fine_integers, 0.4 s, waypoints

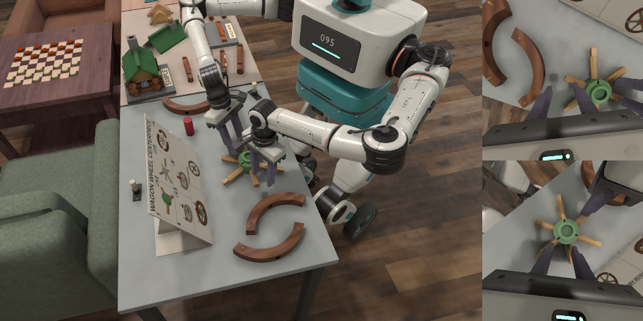R 403 -104 66, -7 28 -96, 97 26 0, 45. L 419 41 57, 1 0 -100, 6 -100 0, 54. Base. Camera 852 521 910, -38 -52 -77, -77 64 -5
40307,-10439,6557,-17676,-22994,-2607,4467,41851,4083,5673,31387,984,96,5367,0,0,0

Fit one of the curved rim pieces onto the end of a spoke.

42115,-9630,6540,-14008,-25556,-1746,4467,42071,10473,6314,30721,-6588,82,5367,0,7,3
